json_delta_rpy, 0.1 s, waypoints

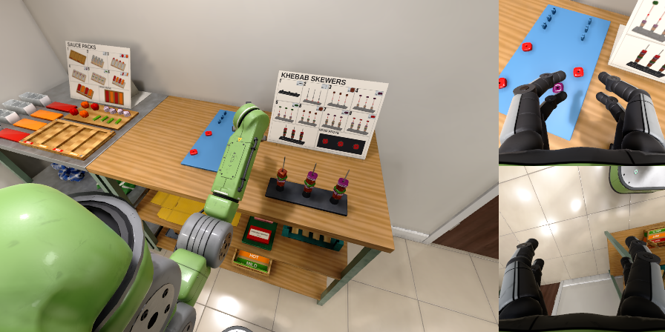R 369 -438 759, 0 0 -100, 0 100 0, 126, tips 18 -74 147, 18 74 147, -18 74 147, -18 -74 147. L 673 349 985, 60 36 -72, 51 -86 0, 48, tips 18 32 147, 18 -32 147, -18 -32 147, -18 32 147. Base. Head 29 46. Camera 104 38 1488, 61 33 -72, 48 -88 0

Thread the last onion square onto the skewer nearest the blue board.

{"right": {"position": {"x": 0.0, "y": -0.3, "z": -0.2}, "index": {"index_x": 0.0, "index_y": -0.1, "index_z": 0.0}, "middle": {"middle_x": 0.0, "middle_y": -0.1, "middle_z": 0.0}}, "left": {"position": {"x": -1.1, "y": 71.3, "z": -63.3}, "rotation": {"roll": 0.3, "pitch": -0.8, "yaw": 6.7}, "thumb": {"thumb_x": 0.0, "thumb_y": -0.6, "thumb_z": 0.2}, "index": {"index_x": 0.0, "index_y": 0.2, "index_z": 0.2}, "middle": {"middle_x": 0.0, "middle_y": 0.7, "middle_z": 0.0}, "ring": {"ring_x": 0.0, "ring_y": -0.4, "ring_z": 0.0}}, "base": {"forward": 0.0, "left": 0.2, "turn_left": 0.0}, "head": {"pan": -0.1, "tilt": 0.0}}
